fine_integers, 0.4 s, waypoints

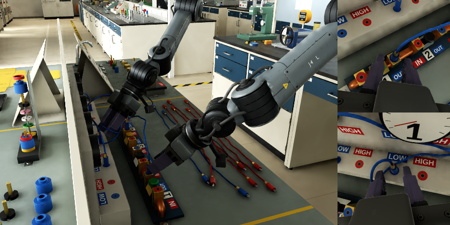R 450 -16 88, 66 25 -71, 35 -94 1, 32. L 355 215 86, 55 -45 -71, -64 -77 -1, 32. Base. Camera 535 837 493, -29 -87 -39, -95 32 0
45022,-1588,8789,-27418,-5028,-11338,3244,35540,21482,8609,25246,-9239,10498,3249,0,0,0

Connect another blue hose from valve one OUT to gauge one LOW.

36065,-6122,15290,-29209,-9443,-7752,3246,31963,22325,11991,26850,-13014,7064,3249,9,-3,-4
